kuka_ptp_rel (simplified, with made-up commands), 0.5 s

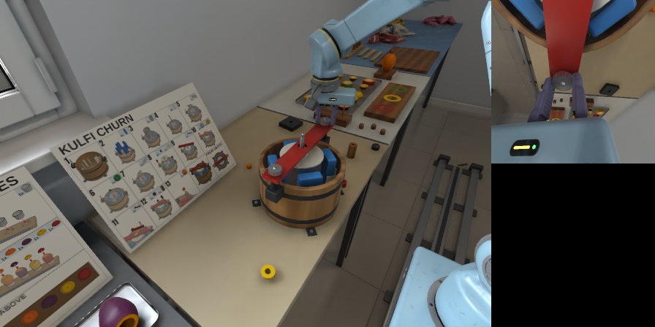R joints 38 26 15 101 -26 63 34, 501 -225 199, 0 0 -100, 94 34 0, 28. Torso joints 472. Base. Camera 243 393 564, 52 -59 -62, -78 -62 -6

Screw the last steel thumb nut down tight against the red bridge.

PTP_REL {A1 -9.17, A2 -0.06, A3 -14.75, A4 -0.78, A5 8.13, A6 -0.10, A7 50.14}
GRIP(19.8)
